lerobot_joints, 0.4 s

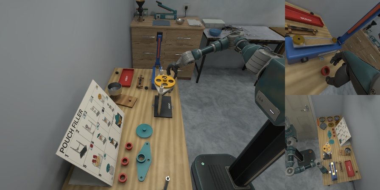R joints 105 102 -124 112 -140 66 -94, 378 -544 65, 0 -1 -100, 51 -86 1, 46, tips 15 16 124, 24 77 125, 6 77 125, -10 40 66, -21 39 60. Torso joints 631. Base. Camera 639 461 734, -3 -76 -65, -100 3 0
{"j1.pos": 104.8, "j2.pos": 102.3, "j3.pos": -123.8, "j4.pos": 112.1, "j5.pos": -140.4, "j6.pos": 66.1, "j7.pos": -94.2, "grip.pos": 48, "thumb_x.pos": 14.7, "thumb_y.pos": 16.2, "thumb_z.pos": 124.3, "index_x.pos": 24.0, "index_y.pos": 76.7, "index_z.pos": 125.0, "middle_x.pos": 5.7, "middle_y.pos": 77.4, "middle_z.pos": 125.3, "ring_x.pos": -10.0, "ring_y.pos": 40.0, "ring_z.pos": 66.1, "little_x.pos": -21.0, "little_y.pos": 38.7, "little_z.pos": 59.7, "t1.pos": 630.9, "forward.pos": 0.0, "left.pos": 0.0, "turn_left.pos": 0.0}

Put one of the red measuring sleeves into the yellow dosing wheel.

{"j1.pos": 96.1, "j2.pos": 98.0, "j3.pos": -123.3, "j4.pos": 109.5, "j5.pos": -143.3, "j6.pos": 60.7, "j7.pos": -86.4, "grip.pos": 48, "thumb_x.pos": 14.8, "thumb_y.pos": 16.2, "thumb_z.pos": 124.3, "index_x.pos": 24.0, "index_y.pos": 76.3, "index_z.pos": 124.9, "middle_x.pos": 5.7, "middle_y.pos": 77.5, "middle_z.pos": 125.2, "ring_x.pos": -10.1, "ring_y.pos": 40.1, "ring_z.pos": 66.3, "little_x.pos": -21.1, "little_y.pos": 39.3, "little_z.pos": 59.3, "t1.pos": 631.9, "forward.pos": 0.0, "left.pos": 0.0, "turn_left.pos": 0.0}
